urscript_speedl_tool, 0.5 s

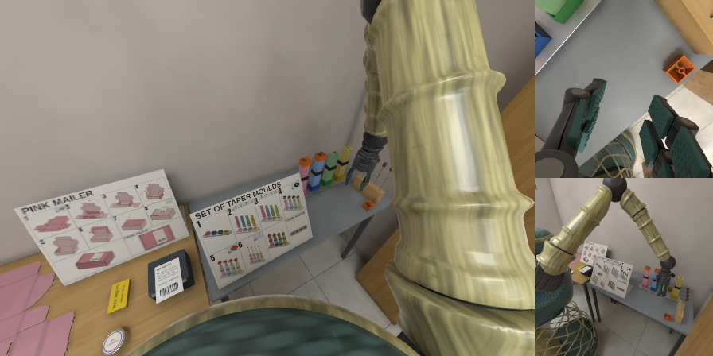R 397 550 582, 0 100 -1, 84 0 -54, 50. Base. Camera 720, 0 67 74, 100 0 0

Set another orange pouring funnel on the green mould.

speedl(in_tool([0.087, 0.157, 0.160, 0.01, 0.00, 0.78]), a=5)
rq_move(143)
set_base([0.000, 0.000, 0.000])
